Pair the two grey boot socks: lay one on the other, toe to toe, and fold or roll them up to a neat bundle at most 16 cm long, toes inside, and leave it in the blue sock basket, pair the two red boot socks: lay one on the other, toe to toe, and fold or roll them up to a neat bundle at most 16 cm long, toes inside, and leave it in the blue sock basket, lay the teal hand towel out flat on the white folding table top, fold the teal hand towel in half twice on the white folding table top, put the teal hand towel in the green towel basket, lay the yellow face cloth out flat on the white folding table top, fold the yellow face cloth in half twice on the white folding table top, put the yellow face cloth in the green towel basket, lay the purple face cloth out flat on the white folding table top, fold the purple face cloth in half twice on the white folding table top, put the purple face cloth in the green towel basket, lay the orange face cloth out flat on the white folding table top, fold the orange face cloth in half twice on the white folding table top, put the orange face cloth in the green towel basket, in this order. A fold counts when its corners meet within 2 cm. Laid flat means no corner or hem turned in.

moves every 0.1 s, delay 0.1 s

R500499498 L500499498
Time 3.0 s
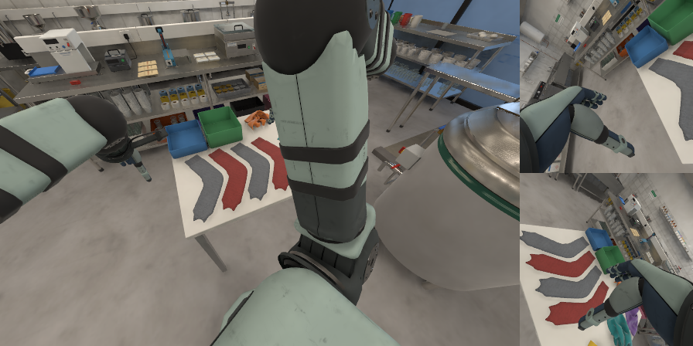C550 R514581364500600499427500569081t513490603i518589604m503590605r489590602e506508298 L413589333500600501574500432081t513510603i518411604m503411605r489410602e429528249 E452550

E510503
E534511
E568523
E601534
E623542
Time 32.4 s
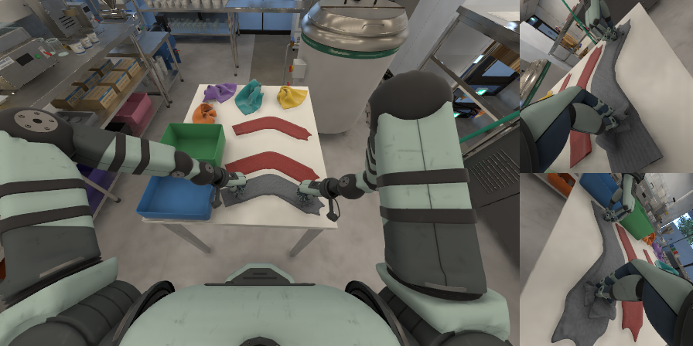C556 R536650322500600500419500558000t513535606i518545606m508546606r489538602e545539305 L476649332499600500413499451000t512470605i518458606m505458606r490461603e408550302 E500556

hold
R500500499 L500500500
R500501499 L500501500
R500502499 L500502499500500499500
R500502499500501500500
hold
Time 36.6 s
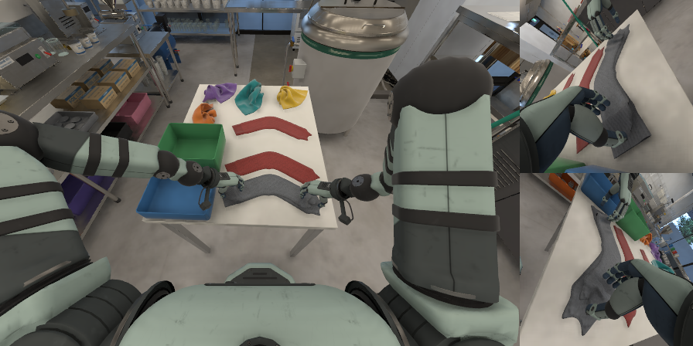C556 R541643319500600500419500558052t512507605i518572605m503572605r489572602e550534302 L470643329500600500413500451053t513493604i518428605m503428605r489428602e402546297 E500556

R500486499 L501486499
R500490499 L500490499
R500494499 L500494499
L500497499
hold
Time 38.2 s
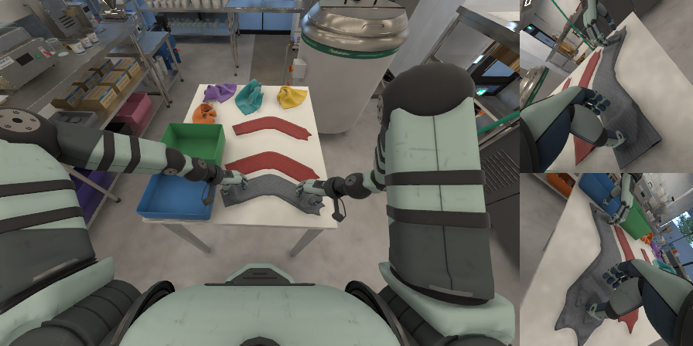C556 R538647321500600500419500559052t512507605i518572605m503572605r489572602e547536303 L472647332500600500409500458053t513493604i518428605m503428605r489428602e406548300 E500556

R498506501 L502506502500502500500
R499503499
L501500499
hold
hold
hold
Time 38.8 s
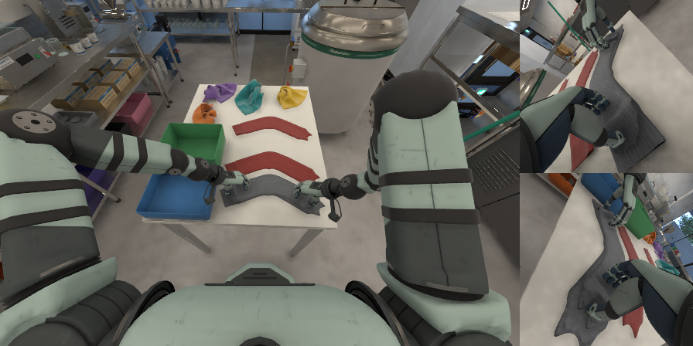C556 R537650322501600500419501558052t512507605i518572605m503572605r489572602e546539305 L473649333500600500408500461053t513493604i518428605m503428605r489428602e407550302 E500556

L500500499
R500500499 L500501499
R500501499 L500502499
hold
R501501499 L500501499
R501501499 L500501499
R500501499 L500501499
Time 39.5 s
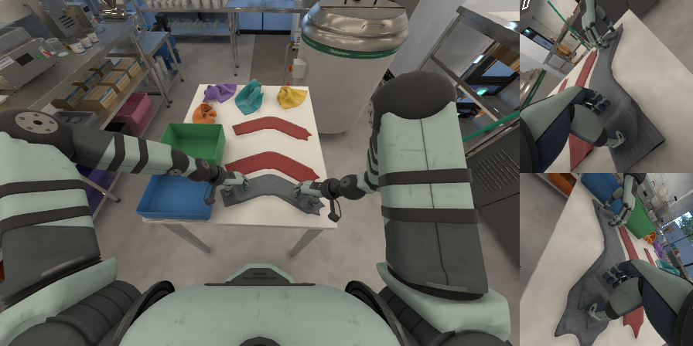C556 R538650322501600500419501558052t512507605i518572605m503572605r489572602e547539305 L473650333500600500408500461053t513493604i518428605m503428605r489428602e407550302 E500556

R500501499 L500501499
R500501499 L500501499
L500501499
hold
hold
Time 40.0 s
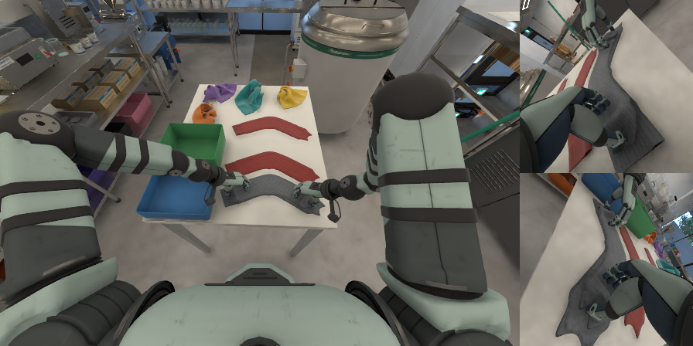C556 R537651322501600500419501558052t512507605i518572605m503572605r489572602e547540305 L473651333500600500408500461053t513493604i518428605m503428605r489428602e407551302 E500556

Rt500498500i500501501m500501500r500502500 Lt500501500i500499500m500499500r500499500
R501501498t500495500i500504501m500505500r500505500 L499501498t500505500i500494500m500494500r500495500
R502501497t500491500i500508500m500510500r500509500 L498501497t500508500i500490500m500490500r500492500
R503501497t500489500i500511500m500514499r500510500 L498500497t500511500i500485499m500485500r500489500
R503501497501500501500t500490500i500511500m500516499r500509500 L498500497t500510500i500487499m500484500r500490500
Ri500509499m500513499r500506500 L498501498i500489497m500487499
R503500497i500506498m500508499 L498501498i500494498
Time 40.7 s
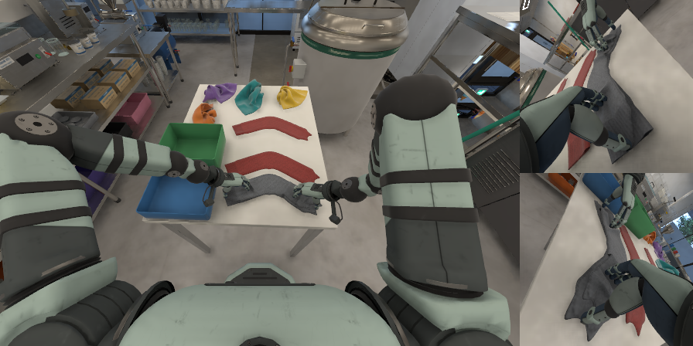C556 R539651321500600501419500558080t512494605i518586605m503588605r489584602e549540306 L472651333500600500408500461081t512505604i518412604m503412605r489415603e407551302 E500556

R503500497i500503499 L497500497t500501500i500499500
R502500497i500499500m500500499 L497500496i500504502m500499500
R502500497i500496501m500495501 L498500497501500500500i500506502m500502501
R503500497m500494501 L498500497i500505502m500504501
R503501497m500494501 L497500497i500504501m500505501
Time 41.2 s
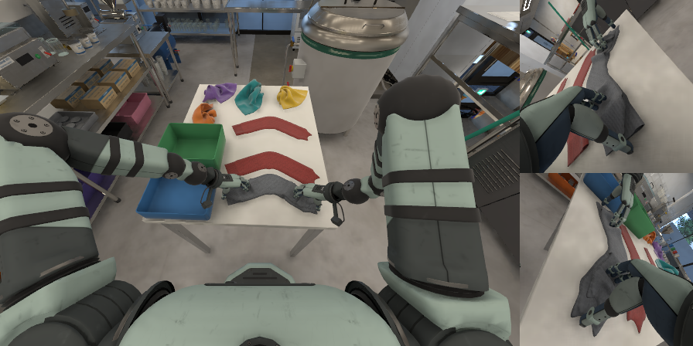C556 R540652320500600501419500558081t512493604i517587605m503590604r489586602e550541306 L471651331501600501408501461081t512507604i518412605m503407604r489414603e405551301 E500556

R503501497i500498501m500495501 L497501497i500503501m500505501
Li500503501m500506501
R501501498m500496501
Lm500506501
Rm500496501
hold
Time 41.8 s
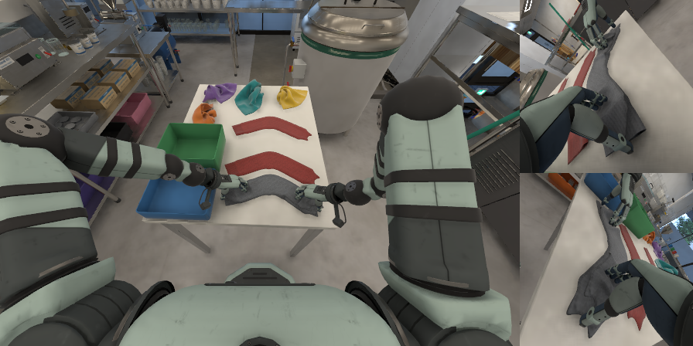C556 R540652319499600501419499558081t512493604i517585605m503587605r489586602e551541306 L470651331501600501408501461081t512507604i517415606m503413605r489414603e404551300 E500556

Lm500504500
Rt500502500r500498500
R500501500t500506500i500497500m500495500r500495500 Li500501500
R499501500 Lm501503501
R498501500t500505500i500497500m500495500r500495500
R498501500t500505500i500496500m500494500r500495500 Li501500499
R499501501t500505500i500496500r500495500
R499501501t500505500i500496500m500494500r500495500 Lm500502500
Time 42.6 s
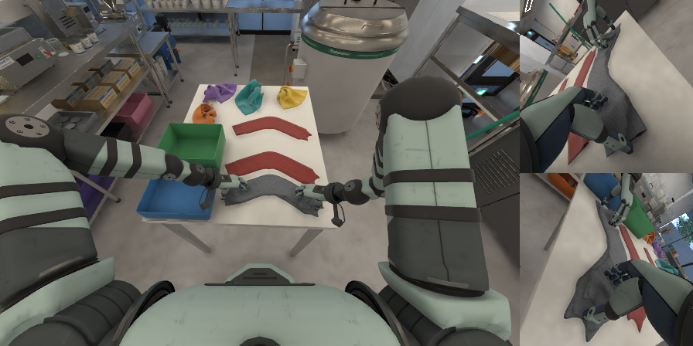C556 R539652320499600501419499558069t512500604i517582606m503582605r489579602e551541306 L470651331501600501408501461079t512507604i518416605m504415605r489414603e404551300 E500556

R499501500t500505500i500496500m500494501r500495500 Lm500501500
R499501500t500505500i500496500m500494501r500495500
R498502500499501499500t500505500i500496500m500494500r500495500 Li499500501
R498502500t500505500i500495500r500495500 Lm500501501
R499502500t500504500i500495500m500495500r500495500 Li499500501
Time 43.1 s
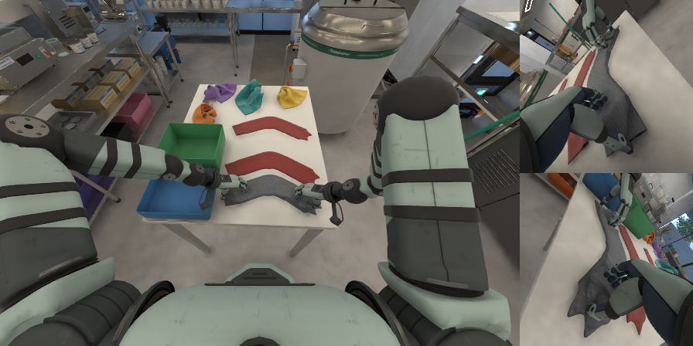C556 R538652321499600501419499559057t512507604i517576605m503576605r489572602e549541306 L470651331501600501408501461080t512507604i518415605m504415605r489414603e404551300 E500556

R499502500t500504500i500495500m500495500r500495500
R499503500t500504500i500495500m500495501r500495500
R499503501t500504500i500495500m500495500r500495500
R499502500i500495500m500495500r500495500
R500502500t500503500i500495500m500495500r500495500 Lm500501500
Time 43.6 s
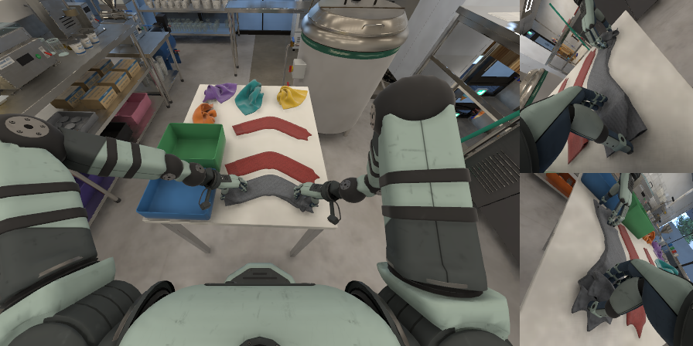C556 R537652322499600501419499559045t512513604i517571605m503571605r489564602e548541306 L470651331501600501408501461080t512507604i517415606m503415606r489414603e404551301 E500556

R500503500t500503500i500495500r500495500
R499503500t500504500i500495500m500496500r500495500
R499502500t500504500i500495500m500496500r500495500
R500502500t500504500m500496501r500495500 Li500499499
R500503500t500504500i501495500m500496501r500495500
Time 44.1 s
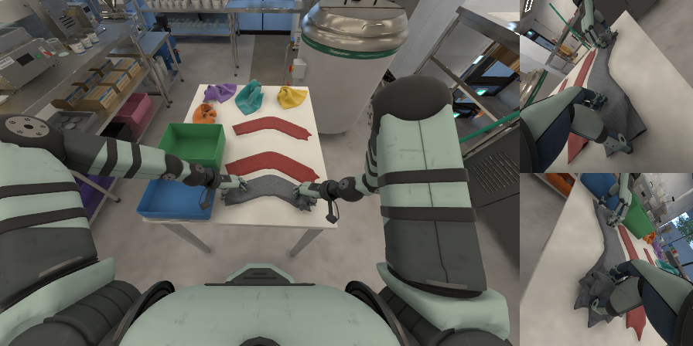C556 R536652322500600501419499559036t512517604i517565605m503566605r489557602e547541306 L470651331501600501408501461080t512507604i517415606m503415605r489414603e404551301 E500556

R499502500t500504500m500496500r500495500
R499503500t500504500i500495500m500495500r500495500 Li501498499
R499503501t500504500i500496500m500495500r500495500 Li501498498
R499502500t500504500i500496500r500495500 Li501497498
R499502500499500499500t500504500i500496500m500496500r500494500 Li500497498m500500501
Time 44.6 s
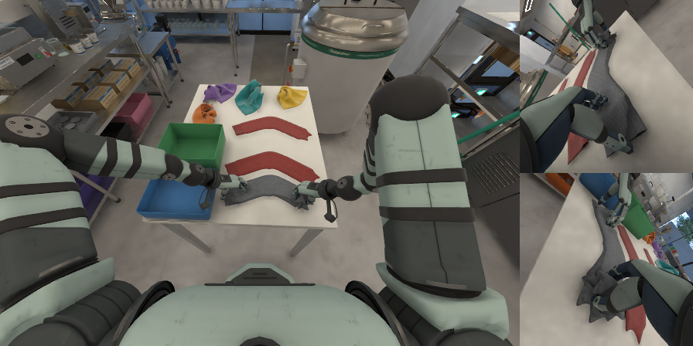C556 R535652323499600501419499559025t512523605i518560605m503560605r489550602e546541306 L470651331501600501408501461079t512507604i518416606m503415605r489414603e404551301 E500556

R499503500t500505500i500496500m500496500r500494500 Li500497497
R500503500t500505500i500496500m500496500r500494500 L500501499i500495497
Rt500505500i500496501m500496501r500494500 Li500495497
R501502499t500505500m500496501r500495499 Li500497499
Rt500505499i500495500m500496500 Li500501502
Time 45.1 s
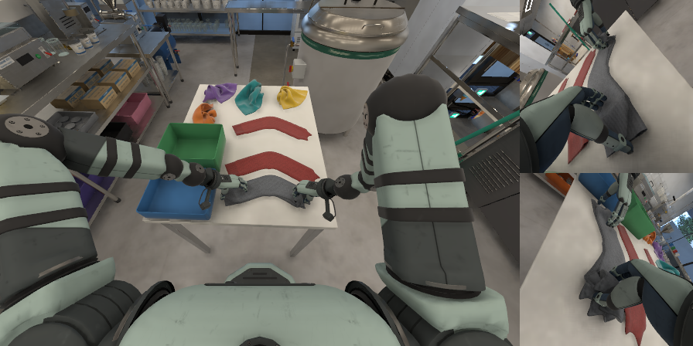C556 R535652324500600500419500559014t513528605i518555605m503555605r489542603e546540306 L470651331501600501408501461081t512507604i518412603m503414606r489414603e404551301 E500556

Rt500506500i500493500m500495500 Li500503502m500501500
Rt500506500i500493500m500494500 Li500504502
Ri500493500
Rt500508499i500497499m500494500
Rt500504498m500493499
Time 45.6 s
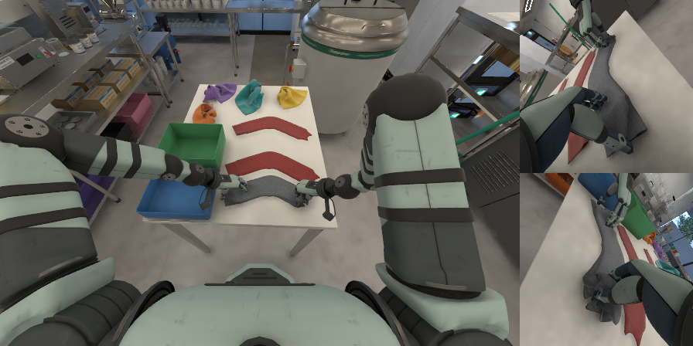C556 R535651324500600500419500559005t513532606i518549607m503549606r489539602e545540306 L470651331501600501408501461081t512507604i518413605m503414605r489414603e404551301 E500556

Rm500495499 Lm500500499
Rt501519493i499487496m501495497r500501500
Rt503533485i499480492m501491495 Li500502500
Rt506542476i498474488m501488493
Lm500501501
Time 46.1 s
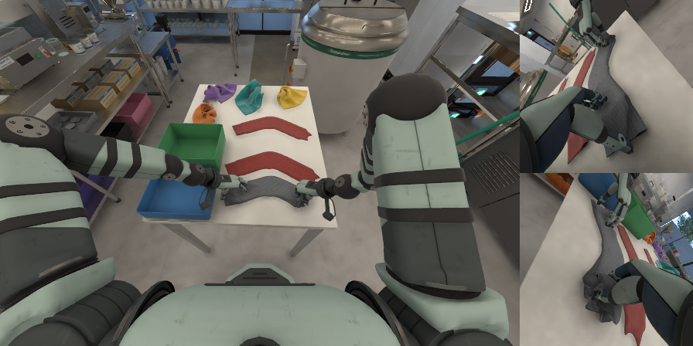C556 R535651324500600500419500559003t512532606i517548606m503548606r489540602e545540306 L470651331501600501408501461081t512507604i518414605m503414604r489414603e404551301 E500556

hold
Rt506540476 Li500501501
hold
hold
Lm500501501
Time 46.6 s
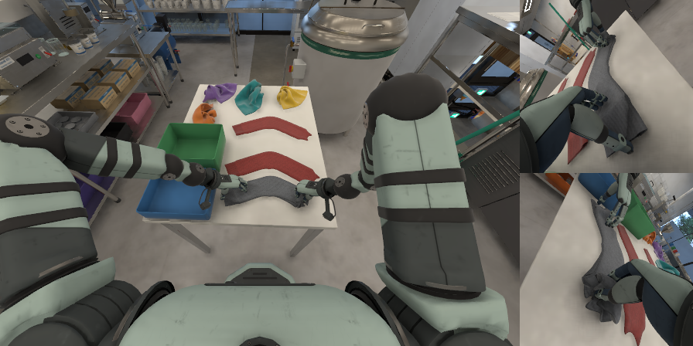C556 R535651324500600500419500559002t513533606i518548607m502548606r489540602e545540306 L470651331501600501408501461080t512507604i518415605m503414605r489414603e404551301 E500556

R501503499
R501502499
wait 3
R501500499 L500500499
R500497499500499500500 L500498499499500501500
R498491500500498500500i498474487 L500494500i499500499
R496484501500497500500 L501489500499500501500
R494480501500497500500 L501485499i500499499
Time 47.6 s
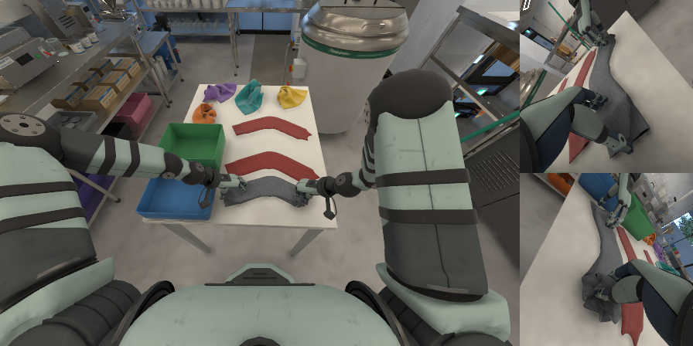C556 R534649324500600500418500557002t513533606i518548607m502548606r489540602e544538304 L470649331500600500408500461079t512507604i517416606m503415606r489414603e404550300 E500556

R492479501500496500500 L500483499500500501500m500500499
R490478503500494500500 L499482499
R489479504500493500500 L498481499
R487480505500493500500 L496481499m500499500
R486481505500493500500e494488489 L494480500
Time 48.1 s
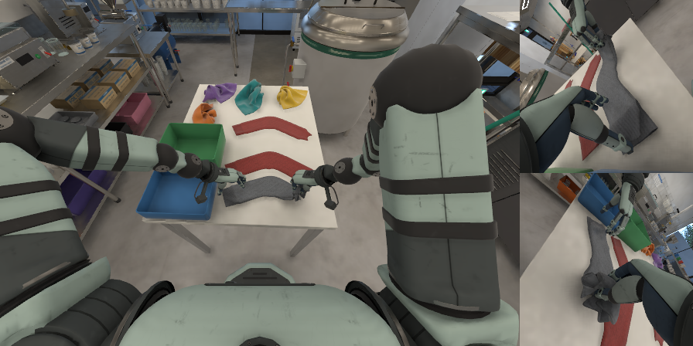C556 R529638326500600500413500549002t513533606i517548607m502548606r489540602e540530298 L469640331499600500408499461078t512507604i517418606m503415605r489414603e404543296 E500556

R484482505500492500500e499487489 L492479500
R484483505500492500500e499489491 L491480499
R483485505500492500500e500492493 L491482499
R482487506500492500500e503494495 L490484500
R482490506500491500500e501498498 L488486500
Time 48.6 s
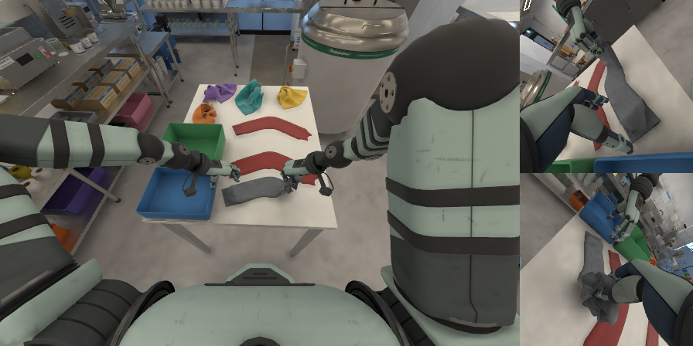C556 R520629329500600499407501536002t513534606i517548607m502548606r489540602e538523293 L465630331500600500408500461078t512507604i517418606m503414605r489414603e400538290 E500556

R481491506500489500500 L486486500
R479492506500489500500 L484487500
R479493507500489500500 L482488500
R480495506500490500500e500505505 L482490500
R483497505500491501500e505504505 L484492500
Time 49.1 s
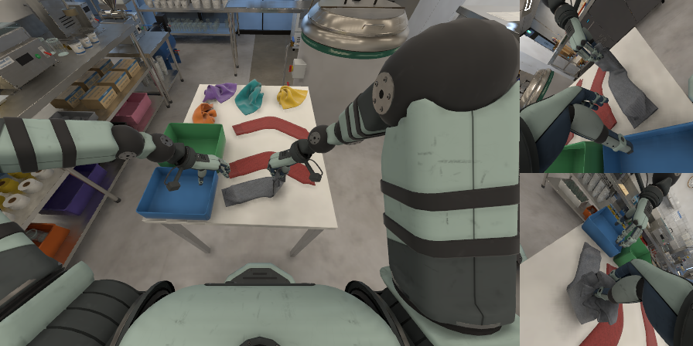C556 R510625333501600499402501518002t514534606i517548607m502548606r489540602e536523292 L457624332500600500408500461078t512507604i517418606m503414605r489414603e394535282 E500556

R489498504501494501500e505504505 L489495500
R494499502501496500500 L494497499
R497499501 L497498499
hold
R501499499
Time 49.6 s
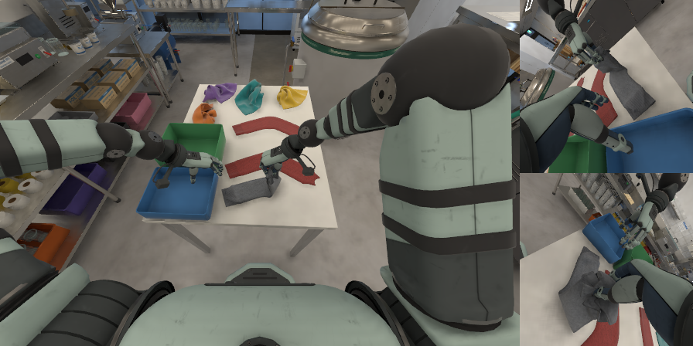C556 R505624335501600500400501510002t514534606i517548607m502548606r489540602e536525294 L452622332500600500408499461078t512507604i517418606m503414605r489414603e391535278 E500556

hold
hold
hold
L502500499
hold
hold
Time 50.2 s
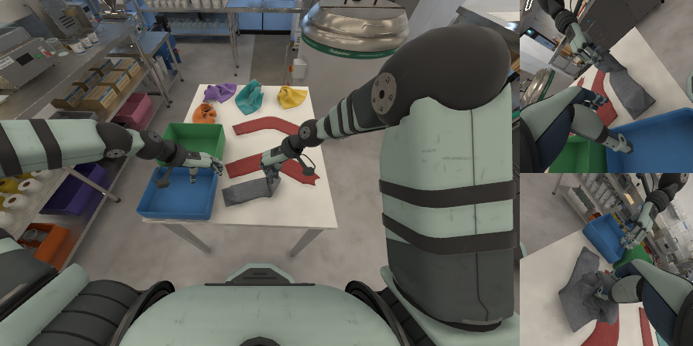C556 R505624335500600500401500510002t514534606i517548607m502548606r489540602e536525294 L452622332499600500408499461078t512507604i517418606m503414605r489414603e391535278 E500556

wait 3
R499500499500499500500
R496501499500498500500
R490502499500496500500
R484503499500495500500
R480506499499493500500e497510508
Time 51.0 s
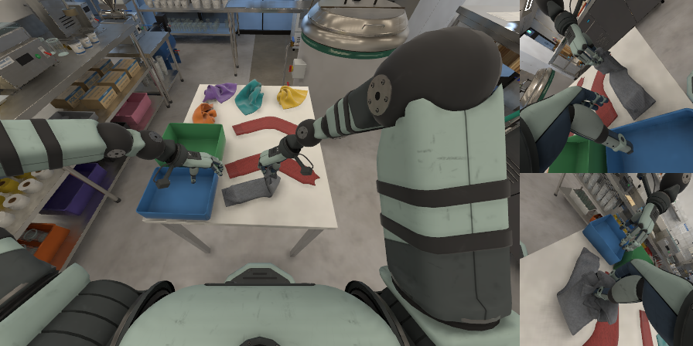C556 R502625336500600500400500507002t514534606i517548607m502548606r489540602e535525294 L452622332499600500408499461078t512507604i517418606m503414605r489414603e391535279 E500556

R479508499500492501500e501512510
R481508499500493501500e498512509
R482509498500493500500e494513508
R482511497500493500500e495514509
R483511497500493500500e499514509
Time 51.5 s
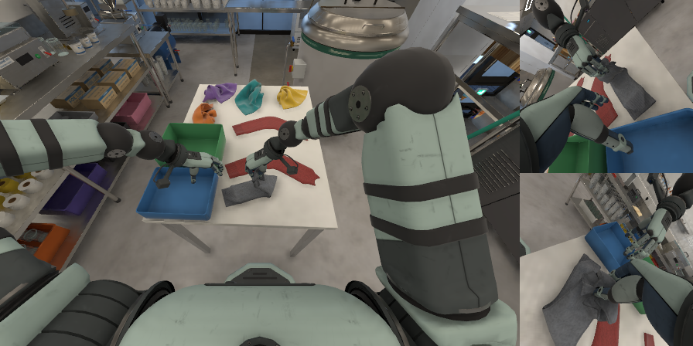C556 R492629335500600499400500494001t515534606i517549607m502547605r489540602e533531298 L452622332499600500408499461078t512507604i517418606m503414605r489414603e392535278 E500556

R484512497500494500500e498515509
R485514496501494501500e498515509
R486517496501495501500e498517510
R488518496500496500500e497518510
R489518496500496500500e498518509
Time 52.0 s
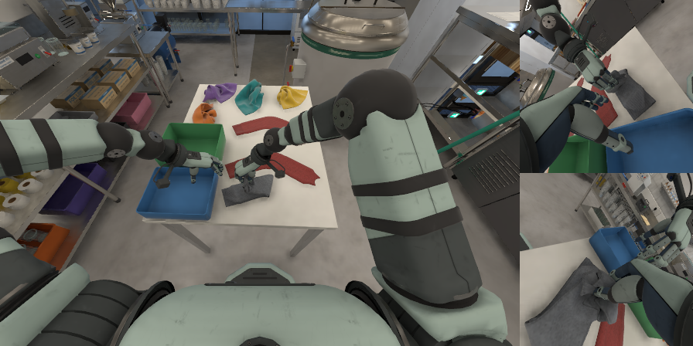C556 R483636334500600500401500483001t515534606i517549607m502547605r489540602e532538302 L452622332499600500408499461078t512507604i517418606m503414605r489414603e392535278 E500556

R491516496500496500500e500517508
R495511497500497500500e500513506
R498506498
R499502499
Rr501499500
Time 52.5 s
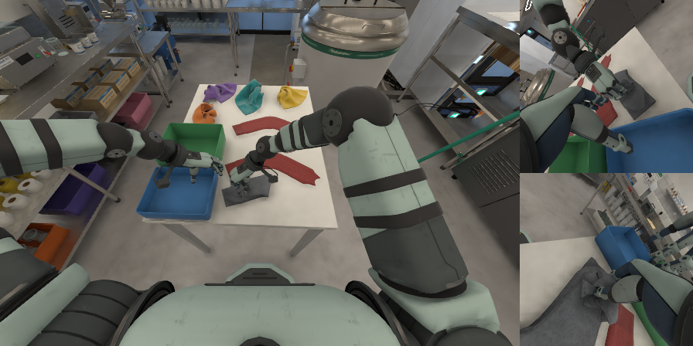C556 R479644333500600499403500478001t515534605i517549607m502547605r489540602e531545305 L452622332499600500408499461078t512507604i517418606m503414605r489414603e392535278 E500556

hold
hold
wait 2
R499500498t502535480i499476489m502491495r499502500
R498501498t499514493i500492496m501502499r499512501
R497501497500499500500t498488499i501512499m501512499r499521501
